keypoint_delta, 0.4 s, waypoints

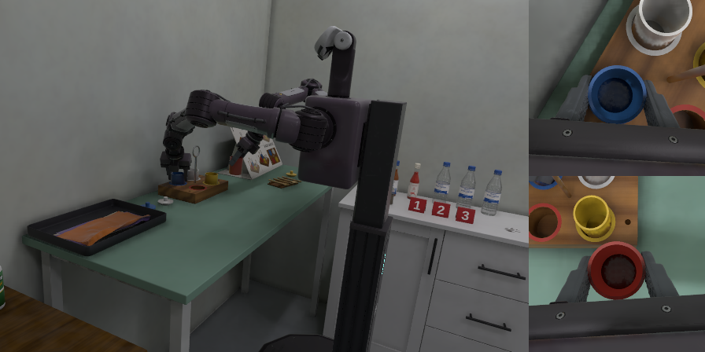R -90 350 1569, -51 84 18, 34 1 94, 53. L -312 424 1521, 0 84 54, 100 0 0, 53. Base. Camera 489, 2 25 97, 100 -8 0

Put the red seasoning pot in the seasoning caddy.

R500500500504500509497499491 L501507500490499500509499500 B500500500
